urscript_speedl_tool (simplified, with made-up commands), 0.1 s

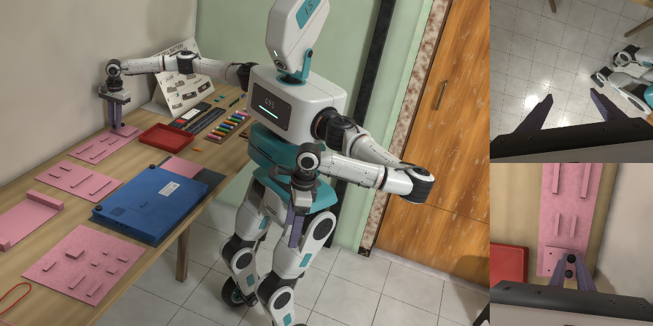R -442 1052 1976, 0 100 0, -91 0 42, 21. L 243 919 1174, -1 100 1, -1 -1 100, 94. Base. Camera 1094, 6 51 86, 99 -12 0

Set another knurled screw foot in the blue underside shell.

right: speedl(in_tool([0.056, -0.059, -0.136, -0.01, 0.00, -0.33]), a=5)
right: rq_move(235)
left: speedl(in_tool([0.000, 0.000, 0.000, 0.00, 0.00, 0.00]), a=5)
left: rq_move(67)
set_base([0.000, 0.000, 0.00])
